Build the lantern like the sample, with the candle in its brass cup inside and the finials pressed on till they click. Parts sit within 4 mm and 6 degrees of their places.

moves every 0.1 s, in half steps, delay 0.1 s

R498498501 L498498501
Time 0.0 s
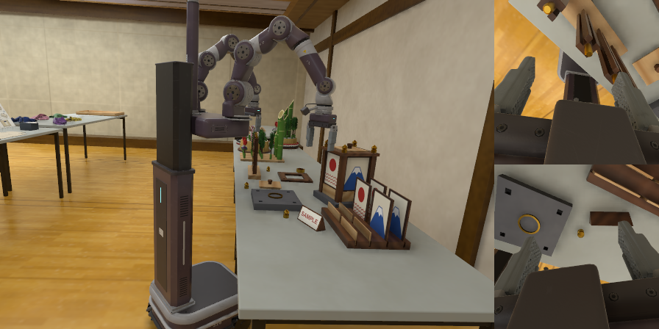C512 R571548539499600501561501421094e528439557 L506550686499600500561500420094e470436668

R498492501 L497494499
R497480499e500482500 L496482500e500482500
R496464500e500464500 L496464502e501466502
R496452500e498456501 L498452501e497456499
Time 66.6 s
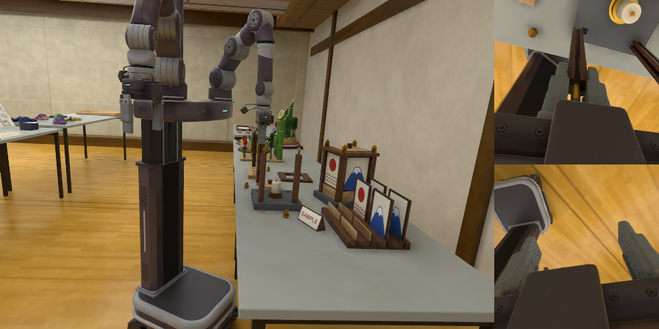C512 R430529452500600501455501410094e428419497 L516552579500600501510501401022e508426588

hold
hold
L499498503
hold
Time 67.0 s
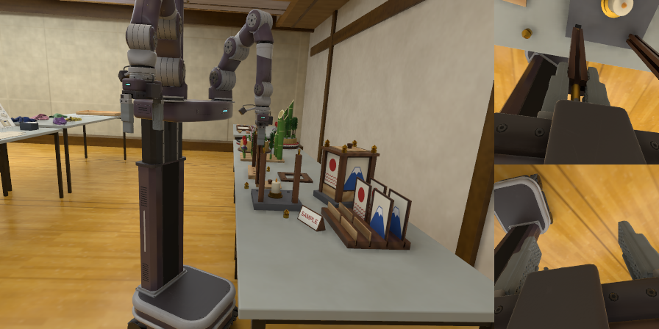C512 R430529452500600501455501410094e428419497 L515553577500600500506500400022e507427585

hold
L503512501
L506522499500498500500
L505516502
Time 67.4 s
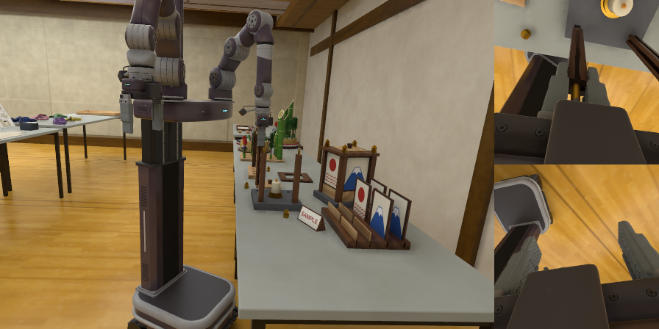C512 R430529452500600501455501410094e428419497 L515555576500600500506500400022e507428585

hold
L499498503
hold
hold
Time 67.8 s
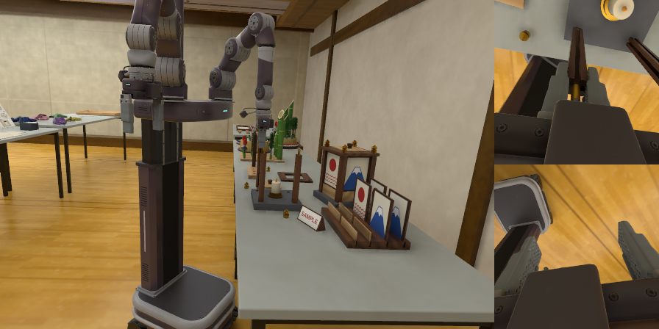C512 R430529452500600501455501410094e428419497 L516556576500600500506500400022e509430584

L499502503
L499506503
L499508503
L499508503
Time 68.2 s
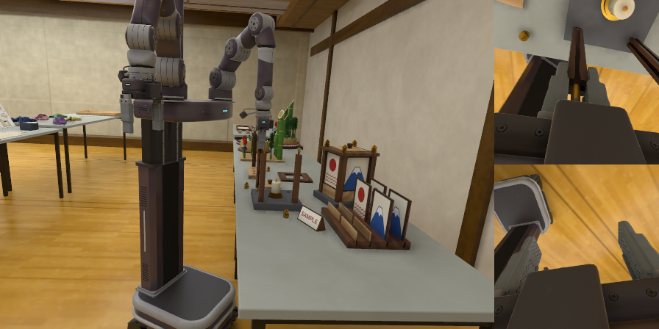C512 R430529452500600501455501410094e428419497 L516557576500600500506500400022e509430583

L499508503
Re500498500 L499508503e498510501
Re500498500 L499508503e497510504
Re500498500 L499506503e498508501
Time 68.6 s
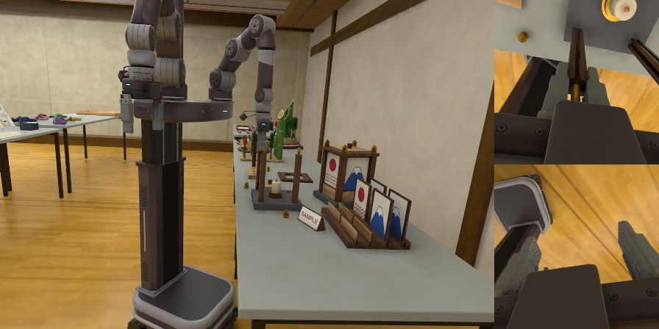C512 R430529452500600501455501410094e428419497 L516559576500600500506500400022e510432582

Re499498498 L499506503e500508500
L499508503
hold
hold
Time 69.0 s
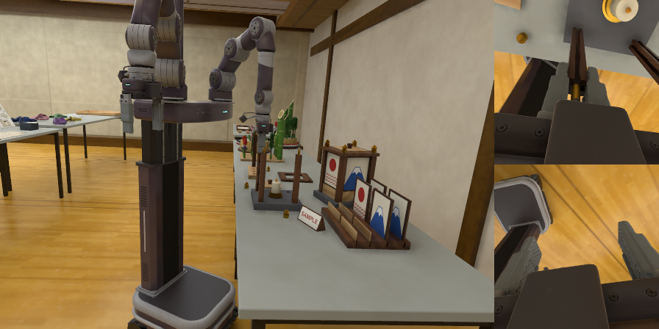C512 R430529452500600501455501410094e428419497 L516561576500600500506500400022e510434582

hold
hold
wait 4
L501498502500500500518
hold
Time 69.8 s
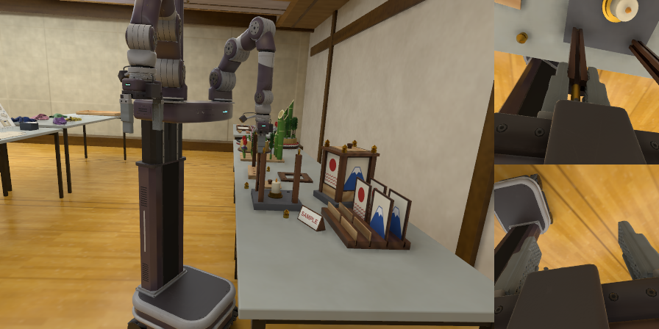C512 R430529452500600501455501410094e428419497 L516561576500600500506500400022e510434582

hold
hold
hold
hold
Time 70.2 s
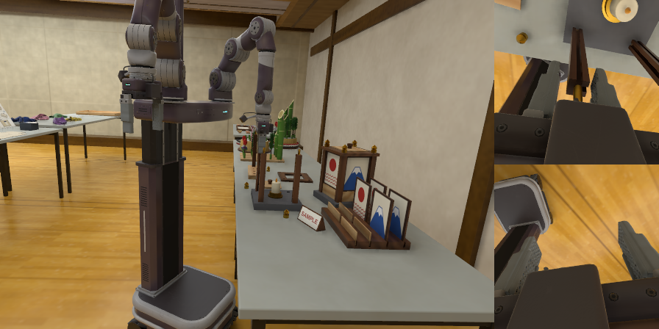C512 R430529452500600501455501410094e428419497 L516561576500600500506500400040e510434582

hold
hold
L497498504
hold
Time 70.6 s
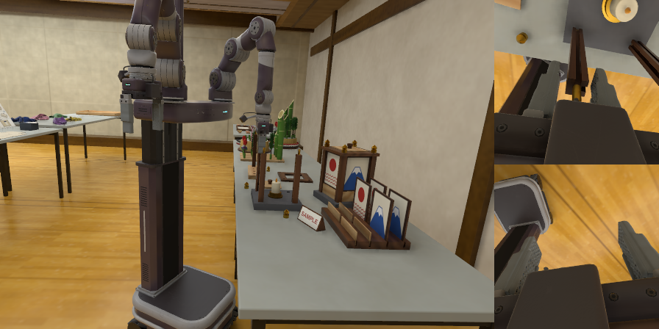C512 R430529452500600501455501410094e428419497 L516561576500600500506500400040e510434582

hold
L500500504
hold
hold
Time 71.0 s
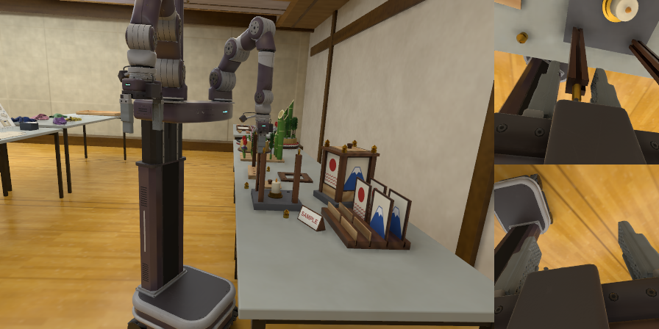C512 R430529452500600501455501410094e428419497 L516561576500600500506500400040e510434582

hold
L499470503
L499440503
L499418512
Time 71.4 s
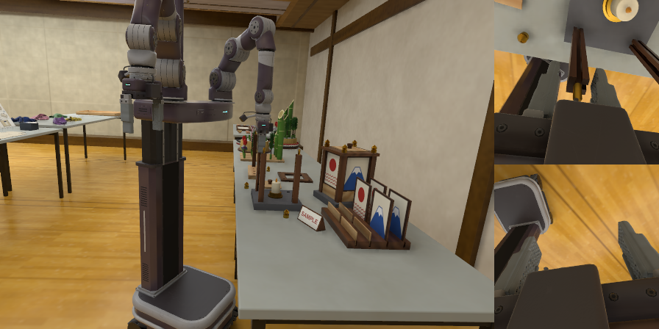C512 R431529452500600501455501410094e428419497 L516558576500600500506500400040e509432584

L501408526
L507434561
Re500498500 L513470593501502502500e491474575
Re500498500 L515494608e501492572
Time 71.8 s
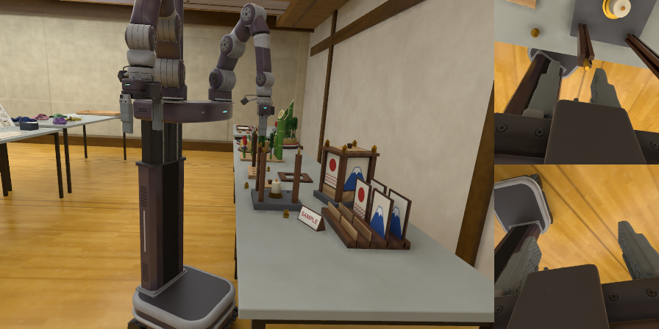C512 R430529452500600501455501410094e428419497 L517542583500600500506500400040e500418597

Re500498500 L513502611e507498567
Re499498498 L509504613502502499500e507502567
Re499498498 L508506616e508504569
L504506615
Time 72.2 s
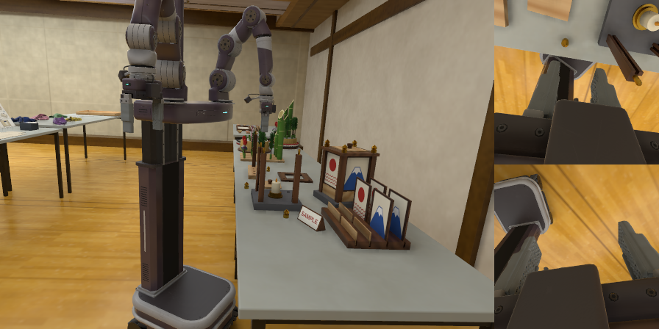C512 R430529452500600501455501410094e428418496 L520541606500600499505499400040e501417613

L504506615
L502508616504502500500
L500508617504502500503
L497508616
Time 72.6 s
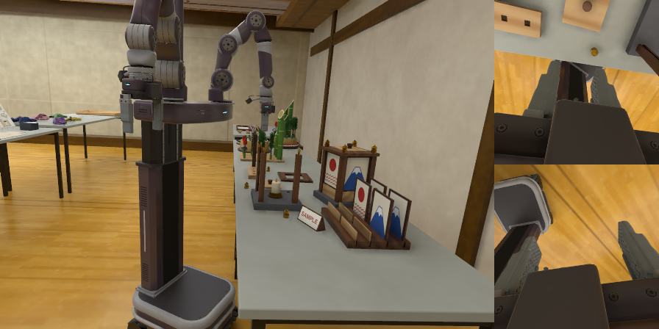C512 R430529452500600501455501410094e428418496 L521543630500600499504499400040e503418629

L494506613
L490506615
L488506616504502500500
L487506614
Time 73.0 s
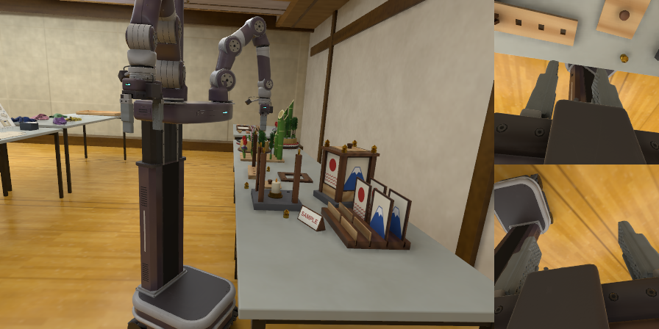C512 R430529452500600501455501410094e428418496 L520544654500600498504498400043e502420645

L486506611
L484506611503502501500
L482506612
L481506610
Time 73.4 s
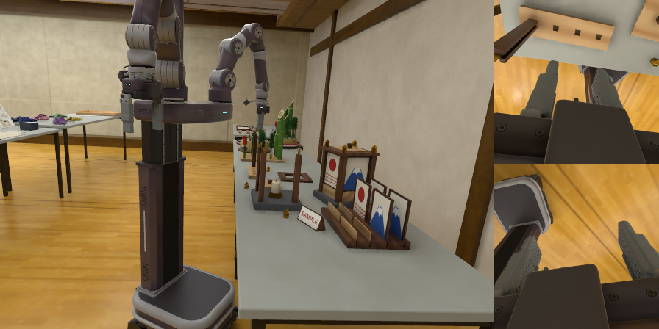C512 R430529452500600501455501410094e428418496 L517546678500600499502499400043e499424659

L479504605
L481504586
L486504564503502501500
L492502535
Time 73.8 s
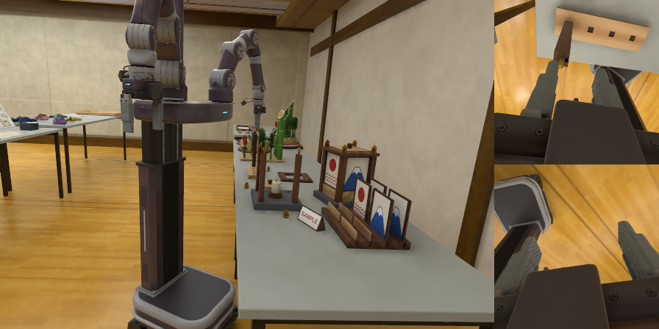C512 R430529452500600501455501410094e428418496 L513547700500600499502499400043e495429671

L497500512
hold
L500498500
L500502500
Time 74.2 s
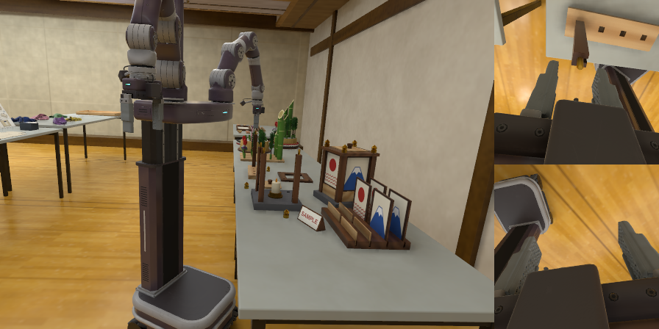C512 R430529452500600501455501410094e428418496 L512548704500600500501500400043e495431673

L503518496500498500500
L505536491
L504546494
L501550497
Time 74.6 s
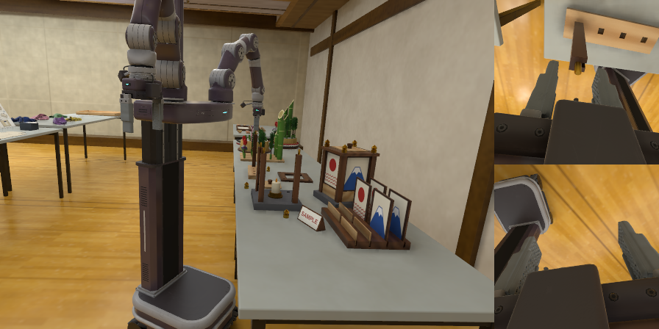C512 R430529452500600501455501410094e428418496 L513552703500600500502500400043e496433675

L500544500
L500536500
L499520498
hold
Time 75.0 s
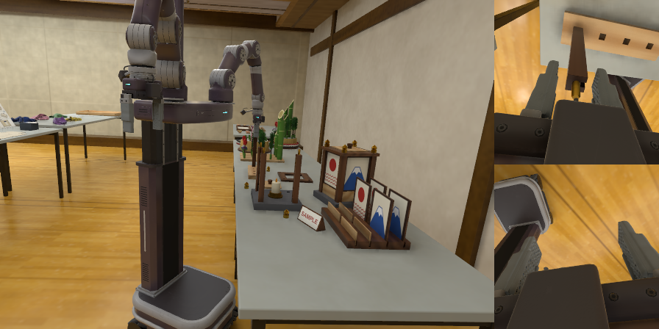C512 R430529452500600501455501410094e428418496 L513562703500600500502500400043e499440679

hold
L500498500500500500460
L500500500500500500460
L500500500500500500460
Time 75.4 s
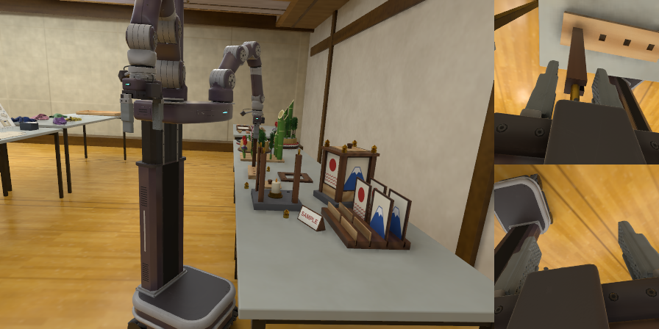C512 R430529452500600501455501410094e428418496 L513562703500600500502500400043e499441679

L500498500500500500479
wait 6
L499500498
hold
L498498496
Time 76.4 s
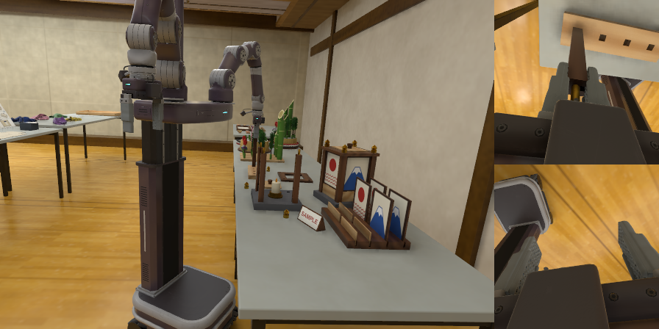C512 R430529452500600501455501410094e428418496 L513563703500600500502500400021e499441679

L499498498
hold
L500496500
L499476498
L500454496
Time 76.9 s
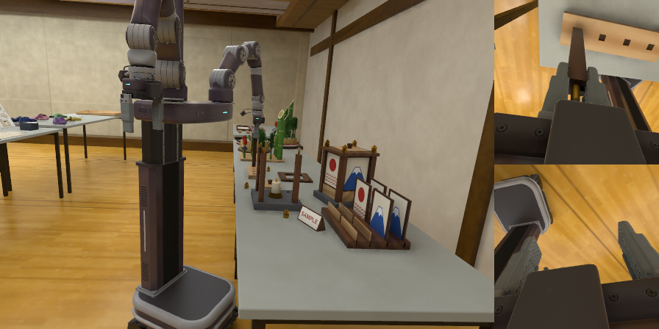C512 R430529452500600501455501410094e428418496 L513562703500600500502500400021e499441679

L504432485
L509424467
L519448436
L528478409500498500500
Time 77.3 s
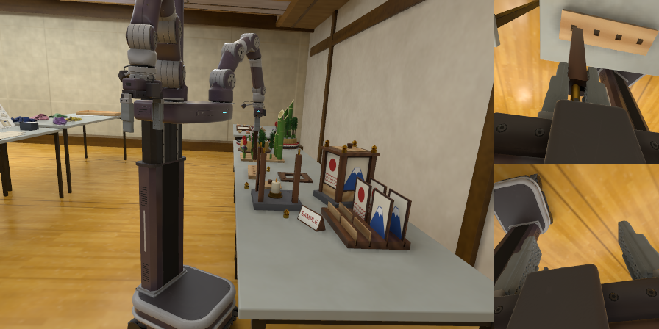C512 R430529452500600501455501410094e428418496 L514549699500600500502500400021e497430671

L531496397
L531504392
L531506392
L531506392
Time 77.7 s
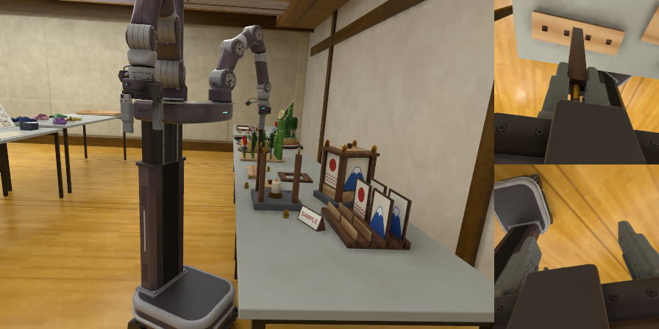C512 R430529452500600501455501410094e428418496 L521547678500600501503501400021e502425658

L532506394497498499500
L531506392
L531506392
L531506392
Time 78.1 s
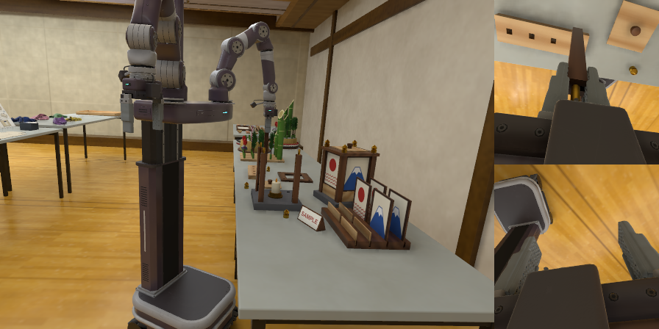C512 R430529452500600501455501410094e428418496 L528548655500600502504502400021e508424645

L531506392496500500500
L531506392
L529506393
L530506395497498499500
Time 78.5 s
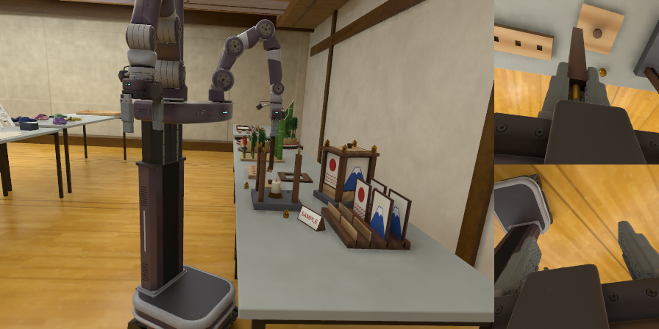C512 R430529452500600501455501410094e428418496 L535550632499600501504501400021e514426630

L532504394
L529504393
L529506393
L532506394
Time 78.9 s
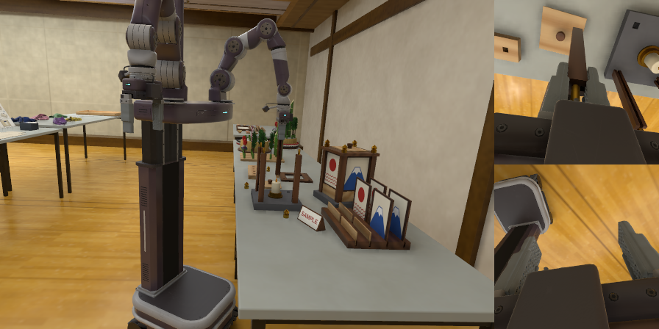C512 R430529452500600501455501410094e428418496 L542551609499600501505501400021e517428614

L530504395
L527504399497498499500
L523504416
L518502439
